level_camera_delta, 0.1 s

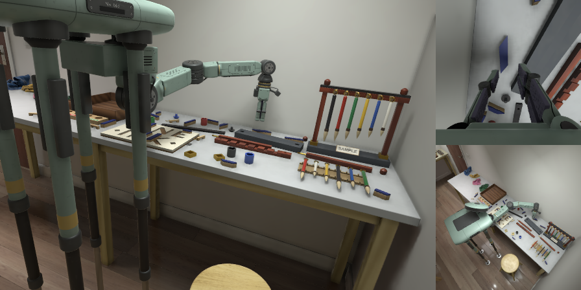R 245 342 1348, -1 100 -1, -9 -1 -100, 38. Base. Camera 1243, 3 36 93, 100 -8 0

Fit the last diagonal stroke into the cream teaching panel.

R521520507502499499500 B500500500
